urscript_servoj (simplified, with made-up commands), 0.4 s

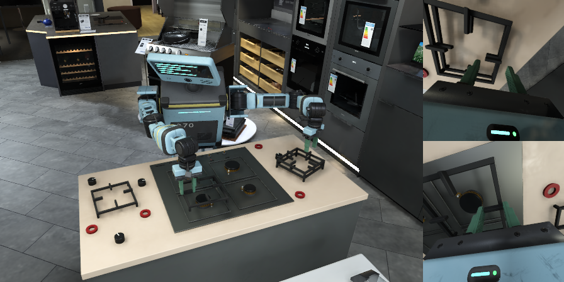R joints 124 -6 -81 27 -96 98 18, 670 -53 971, 1 -2 -100, 26 -97 2, 40. L joints 142 94 -99 101 -89 104 43, 378 577 970, 1 0 -100, -58 81 -1, 57. Torso joints 375. Base. Camera 1756 -49 1812, -87 8 -49, 9 100 0
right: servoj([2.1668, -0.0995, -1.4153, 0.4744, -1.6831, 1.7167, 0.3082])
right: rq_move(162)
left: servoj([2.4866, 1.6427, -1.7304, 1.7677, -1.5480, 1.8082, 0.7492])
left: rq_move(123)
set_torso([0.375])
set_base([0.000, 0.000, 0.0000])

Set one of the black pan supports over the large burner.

right: servoj([2.1610, -0.0932, -1.4066, 0.4772, -1.6742, 1.7122, 0.3058])
right: rq_move(193)
left: servoj([2.4850, 1.6422, -1.7291, 1.7694, -1.5531, 1.8103, 0.7557])
set_base([0.000, 0.000, 0.0002])
